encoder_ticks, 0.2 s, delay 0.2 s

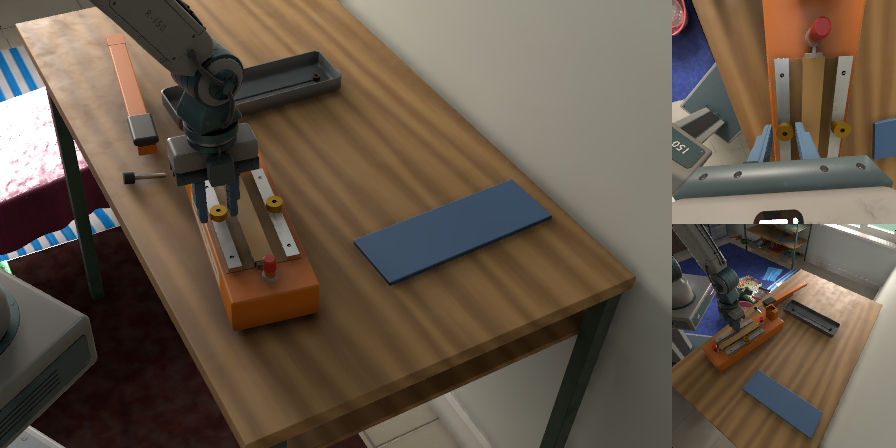R joints 33 15 9 130 -5 35 -73, 391 -171 89, 0 -1 -100, 80 -60 0, 31. Torso joints 449. Base. Camera -327 -757 909, 64 36 -68, 52 -86 4
2427,2218,2146,3527,1987,2445,1213,31,449,0,0,2048

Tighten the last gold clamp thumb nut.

2517,2223,2244,3526,1946,2449,774,0,449,0,0,2048
